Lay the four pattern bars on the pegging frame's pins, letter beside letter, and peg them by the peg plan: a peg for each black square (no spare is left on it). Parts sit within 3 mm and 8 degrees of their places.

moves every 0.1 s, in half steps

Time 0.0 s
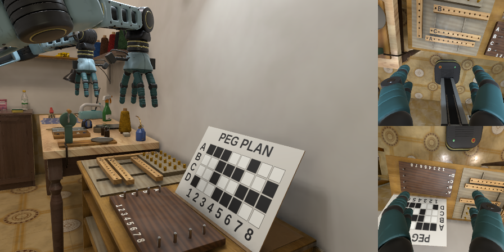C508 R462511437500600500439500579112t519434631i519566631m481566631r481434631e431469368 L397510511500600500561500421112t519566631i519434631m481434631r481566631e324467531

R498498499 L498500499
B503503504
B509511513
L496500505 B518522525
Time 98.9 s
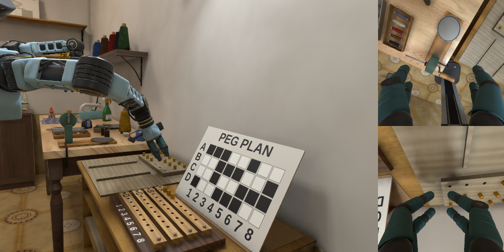C508 R473569508540590518458500591023t518480631i519520631m481519631r481481631e436495426 L357510585500600500583500445112t519566631i519434631m481434631r481566631e281467580

R459498633502464500500e530480607
R459498633502464500500e524480614
R459498633502464500500e516484614
R461504627502464500500e508488610
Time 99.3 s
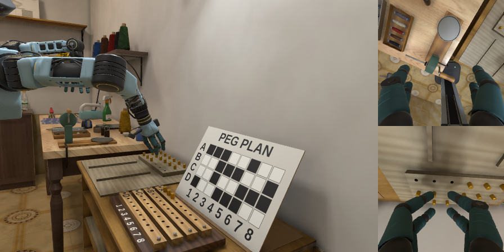C508 R466569530535590526441500581023t518480631i519520631m481519631r481481631e441492444 L357510585500600500583500445112t519566631i519434631m481434631r481566631e281467580

R464512617502466500500
R474520591502472500500
R481526562502480498500
R489526532502488498500
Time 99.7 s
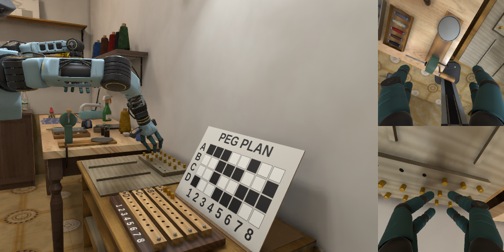C508 R461572547530590531428500570023t518480631i519520631m481519631r481481631e441492459 L356510585500600500583500445112t519566631i519434631m481434631r481566631e281467580

R494524512
R498516500
R500510498
hold
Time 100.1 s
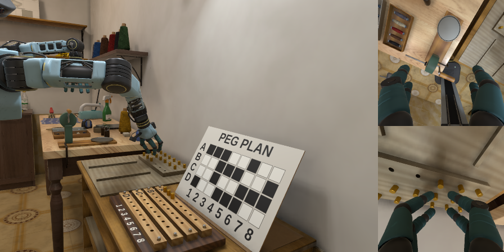C508 R461575549530590532426500568023t518480631i519520631m481519631r481481631e441494461 L356510585500600500583500445112t519566631i519434631m481434631r481566631e281467580

hold
hold
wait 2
R498510498
R498522498
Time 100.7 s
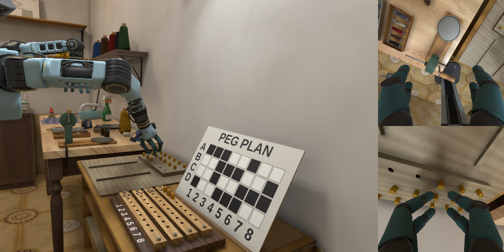C508 R461576549530590532426500568023t518480631i519520631m481519631r481481631e441494461 L356510585500600500583500445112t519566631i519434631m481434631r481566631e281467580

R496530498
R498528498
R498524498
R498516498
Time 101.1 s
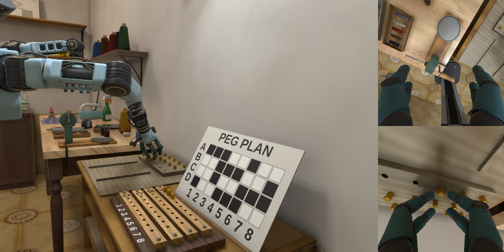C508 R461581549530590532426500568023t518480631i519520631m481519631r481481631e440496463 L357510585500600500583500445112t519566631i519434631m481434631r481566631e281467580

R498510498
hold
hold
Rt500504500i500495500m500494500r500504500
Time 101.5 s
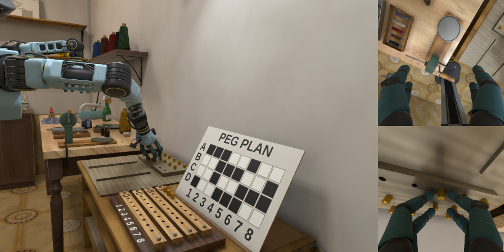C508 R461583548530590532426500568023t518480631i519520631m481519631r481481631e440497463 L356510585500600500583500445112t519566631i519434631m481434631r481566631e281467580

hold
Rt500504500i500495500
Rt500504501i500495500m500494500r500504501
Rt500504500i500495500r500504500
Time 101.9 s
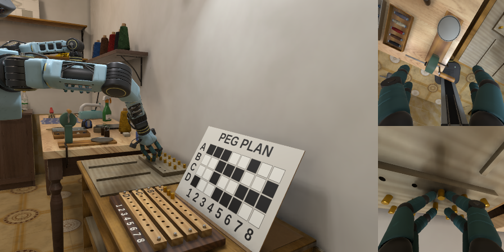C508 R461583548530590532426500568014t518485631i519515631m481513631r481485631e440497463 L356510585500600500583500445112t519566631i519434631m481434631r481566631e281467580

Rt500505500i500495500r500504500
Rt500502499i500497499m500497499r500502499
Rt500505498i500492497m500493497r500506498
Rt500508496i500487494m500488494r500511495
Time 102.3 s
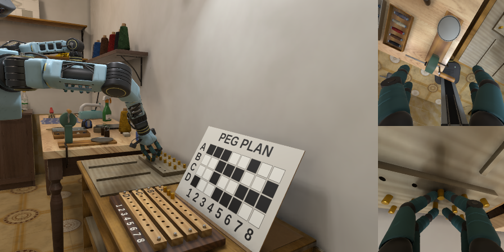C508 R461583548530590532426500568009t518487631i519513631m481508631r481489630e440497463 L356510585500600500583500445112t519566631i519434631m481434631r481566631e281467580

Rt500509496i500486493m500489494r500511495
Rt500507497i500488495m500494497r500506497
Rt500505498i500491496m500497499r500503499
Ri500491497
hold
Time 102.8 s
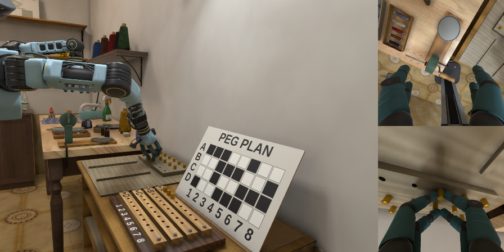C508 R461583548530590532426500568008t518488631i519512631m481505629r481492629e440497463 L356510585500600500583500445112t519566631i519434631m481434631r481566631e281467580

hold
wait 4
Rt500503499i500495498m500498499r500502499
Rt500499500i500500499m500501500r500501500
Rt500498500i500502500m500502500r500498500
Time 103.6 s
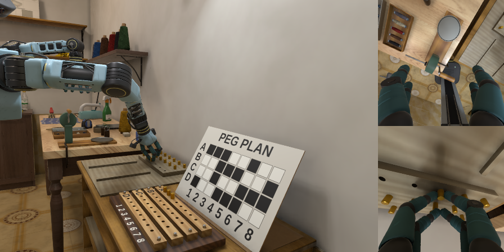C508 R461583548530590532426500568010t518487631i519513631m481506629r481491629e440497463 L356510585500600500583500445112t519566631i519434631m481434631r481566631e281467580

Rt500496500i500504500m500504500r500495500
Rt500496500i500504500m500504500
Rt500498500m500505500
Rt500499500i500502500m500507501r500496501
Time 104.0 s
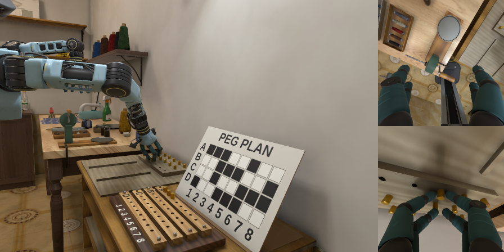C508 R461583548530590532426500568018t518483631i519517631m481510629r481487629e440497463 L356510585500600500583500445112t519566631i519434631m481434631r481566631e281467580

Rm500507501r500496501
Rm500506501
R496498498t500499500m500504501r500497501
Rt500504500i500495500m500498501r500502501
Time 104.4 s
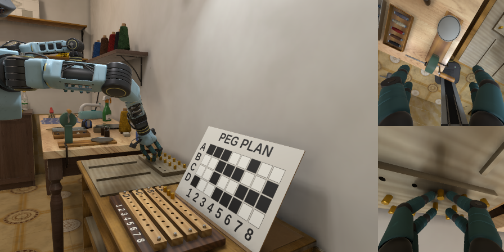C508 R461583548530590532426500568019t518483631i519517631m481517630r481483630e440497463 L356510585500600500583500445112t519566631i519434631m481434631r481566631e281467580

hold
Rt500504500i500495500r500504500
Rt500504500i500495500m500496500r500504500
Rt501500500i500499500m500499500r500501500
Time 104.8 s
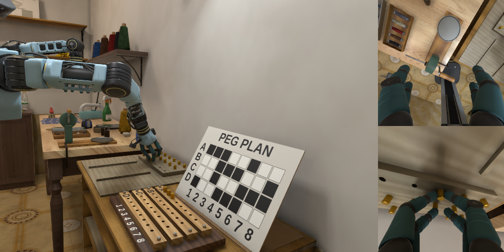C508 R461583548530590532426500568010t518487631i519513632m481513631r481487631e440497463 L356510585500600500583500445112t519566631i519434631m481434631r481566631e281467580

Rt500504498i500492496m500493497r500506497
Rt500509496i500485493m500487494r500513494
Rt500512495i500481491m500483492r500517492
R498498498t500512495r500513494
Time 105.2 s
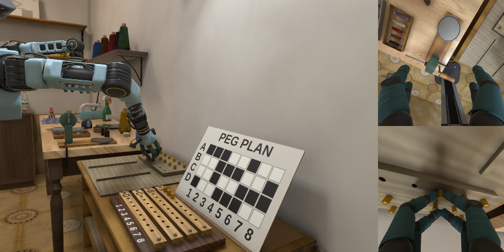C508 R461583548530590532426500568007t519488630i519511630m481506628r481494628e440497463 L357510585500600500583500445112t519566631i519434631m481434631r481566631e281467580

Rt500512495
hold
hold
R498486498
R498474498
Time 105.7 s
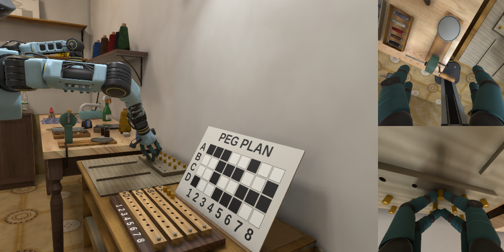C508 R461582548530590532426500568007t519488630i519511630m481506628r481494628e440497463 L356510585500600500583500445112t519566631i519434631m481434631r481566631e281467580

R498454498
R498440494500502500500
R505426474500510500500e503470468 Le504502500
R515422448500518500500
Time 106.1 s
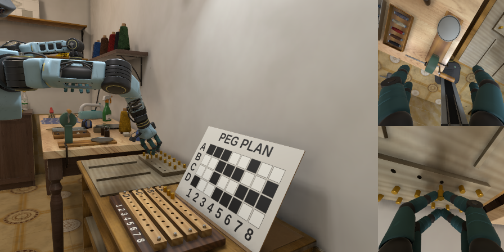C508 R461574547530590532427500569007t519488630i519511630m481506628r481494628e441494459 L356510585500600500583500445112t519566631i519434631m481434631r481566631e281467580

R526436413500526500500
R534458387498530500500
R539480371498532500500
R541492367498532502500
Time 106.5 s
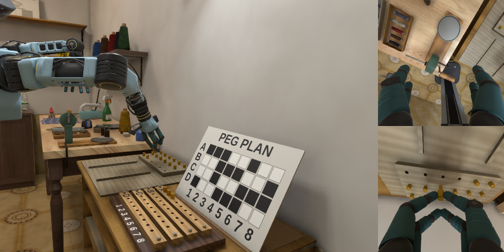C508 R466565531535590527439500579007t519488630i519511630m481506628r481494628e441492443 L356510585500600500583500445112t519566631i519434631m481434631r481566631e281467580

R541498365500532500500
R541500363500532500500
R541500363498532500500
R541500363498532500500
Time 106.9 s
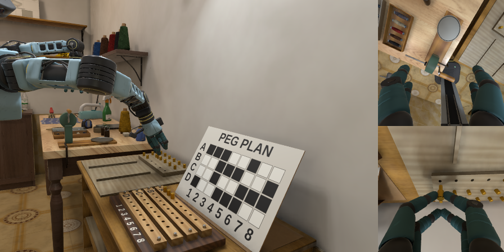C508 R474565509539590521454499589007t519488630i519511630m481506628r481494628e436495425 L357510585500600500583500445112t519566631i519434631m481434631r481566631e281467580

R541500363498532500500
R541500363498532500500
R541500363498532500500e444528425
R541498363498532500500
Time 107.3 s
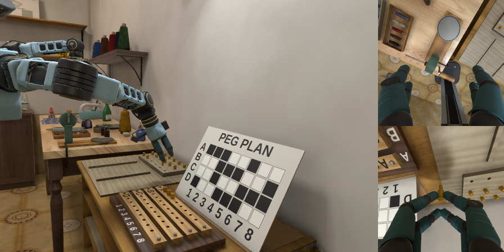C508 R481565486542590514470499595007t519488630i519511630m481506628r481494628e427499410 L357510585500600500583500445112t519566631i519434631m481434631r481566631e281467580

R541498365498532500500
R541500363498532500500
R541500365500532500500e451516457
R541498365500532498500e453518463
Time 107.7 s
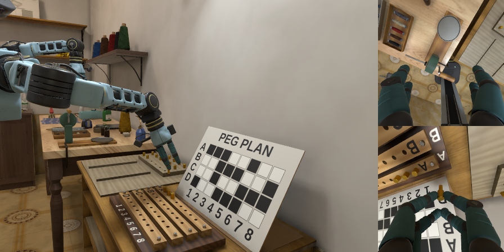C508 R489565464543590506488500599007t519488630i519511630m481506628r481494628e418503401 L357510585500600500583500445112t519566631i519434631m481434631r481566631e281467580

R541498365500532498500e457518469
R541498365498532498500
R541500365498532500500
R541500367498532500500
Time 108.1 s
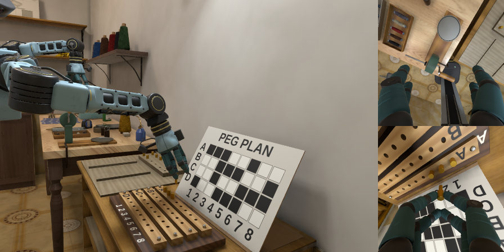C508 R496565441543590498506499600007t519488630i519511630m481506628r481494628e411505396 L357510585500600500583500445112t519566631i519434631m481434631r481566631e281467580

R537508375498530500500
R532514389498526498500e492508496
R522524420498520498500
R513530452498514498500
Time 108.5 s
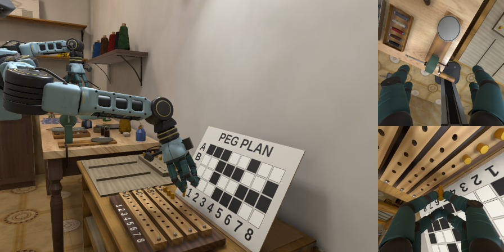C508 R502568422542590491521500598007t519488630i519511630m481506628r481494628e410506395 L357510585500600500583500445112t519566631i519434631m481434631r481566631e281467580

R506528480
R500522494
R498512498
hold
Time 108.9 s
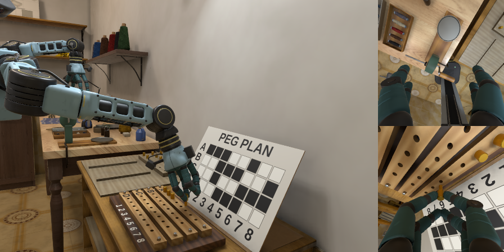C508 R503572419542590489524500597007t519488630i519511630m481506628r481494628e411506396 L357510585500600500583500445112t519566631i519434631m481434631r481566631e281467580

R498500500
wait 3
Ri501482492
Ri501482492
Ri501482492
Ri501482492
Ri501482492
Ri501482491
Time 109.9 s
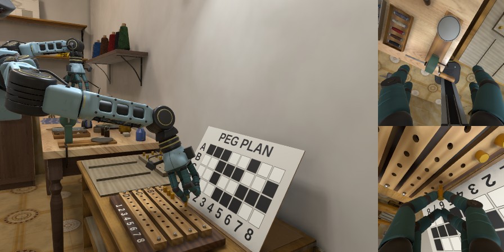C508 R503572419542590489524500597007t519488630i519511631m481506628r481494628e411506396 L357510585500600500583500445112t519566631i519434631m481434631r481566631e281467580

R498500500i501482491
R498504500i501482491
R498508500i501482491
R498510500i501482492
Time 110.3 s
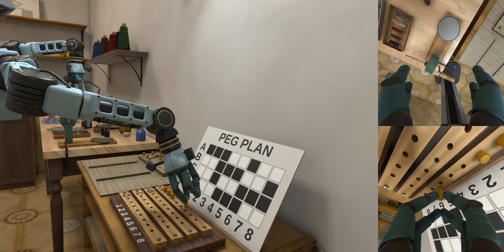C508 R503573420542590489524500597007t519488630i519511631m481506628r481494628e411506396 L357510585500600500583500445112t519566631i519434631m481434631r481566631e281467580

R496512498i502482492
R496512498i502482491
R496512498i502482491
R498512500i502482491
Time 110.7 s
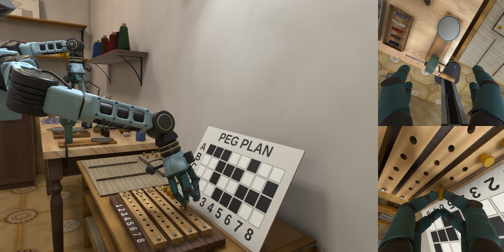C508 R503576419542590489524500597007t519488630i519511631m481506628r481494628e411506396 L357510585500600500583500445112t519566631i519434631m481434631r481566631e281467580

R498512500i502482491
R498512500i502482491
R498512500i502482491
R498512500i502482491
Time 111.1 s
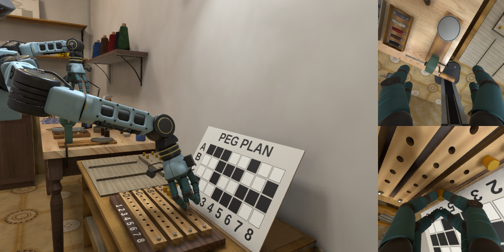C508 R503578420542590489524500597007t519488630i519511631m481506628r481494628e412506397 L357510585500600500583500445112t519566631i519434631m481434631r481566631e281467580

R496508500t500506498i501491497m500494498r500506498
Rt500501500i500501500m500499500r500499500
R496500498t500498500i500502500m500502500r500498500
Rt500496500i500504500m500504500r500496500
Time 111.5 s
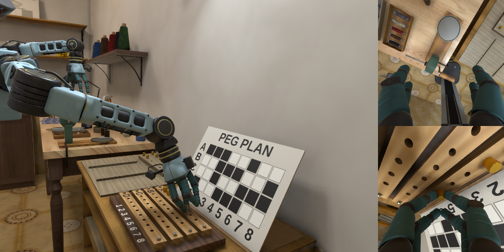C508 R503579419542590489524500597011t519486631i519514631m481507629r481492628e412506397 L357510585500600500583500445112t519566631i519434631m481434631r481566631e281467580

Rt500494500i500506500m500508501r500493501
Rt500494500i500507500m500509502r500491502
Rt500497500i500507500m500509502r500492502
Ri500506500r500494502
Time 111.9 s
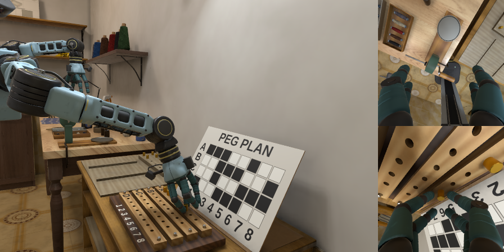C508 R503579419542590489524500597023t519481631i519520631m481516630r481484630e412506397 L357510585500600500583500445112t519566631i519434631m481434631r481566631e281467580

Rm500504501r500496501
hold
R498498500
Rm500501500
Ri500498500
R498498500
R498494500i500497500
R498478500
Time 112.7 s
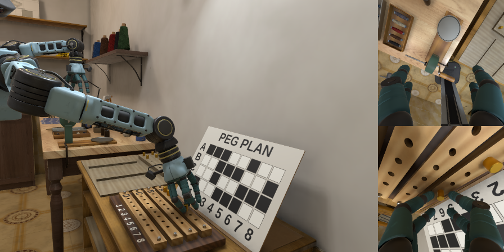C508 R503579419542590489524500597024t519481631i519521631m481519631r481481631e412506397 L357510585500600500583500445112t519566631i519434631m481434631r481566631e281467580

R496458506500498500500
R487444532500490500500e488500492
R475442565500482500500e488500492
R464454597500474500500e494500496
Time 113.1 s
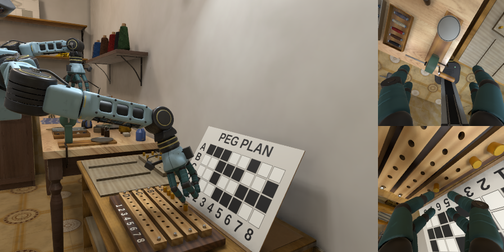C508 R502573422543590490521500598023t519481631i519520631m481519631r481481631e410506396 L357510585500600500583500445112t519566631i519434631m481434631r481566631e281467580

R456472617500470500500
R455488627500468500500
R453496631502468500500
R451498633502468500500
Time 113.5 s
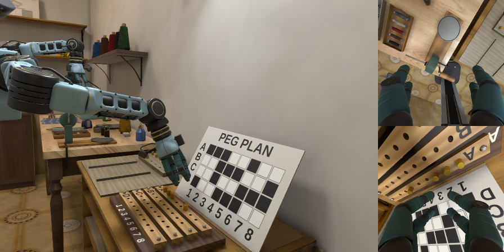C508 R495569444544590498503501600022t519481631i519520631m481519631r481481631e412505397 L357510585500600500583500445112t519566631i519434631m481434631r481566631e281467580

R451498633502468500500e537492527
R451498633502468502500e543494535
R451498633500468502500
R451498633500470500500
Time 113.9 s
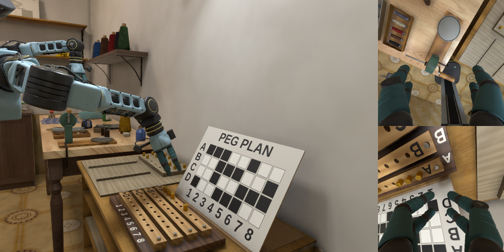C508 R487569466543590506485500599022t519481631i519519631m481519631r481481631e419503402 L357510585500600500583500445112t519566631i519434631m481434631r481566631e281467580

R451498631500470500500
R451498631502468500500
R451498631502468502500
R451498631502468502500
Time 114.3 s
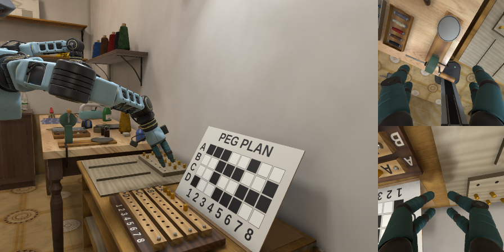C508 R479569488542590514468501595022t519481631i519519631m481519631r481481631e428499412 L357510585500600500583500445112t519566631i519434631m481434631r481566631e281467580

R451498631502468500500
R451498631502468500500
R453498631502468500500
R453498631502468500500
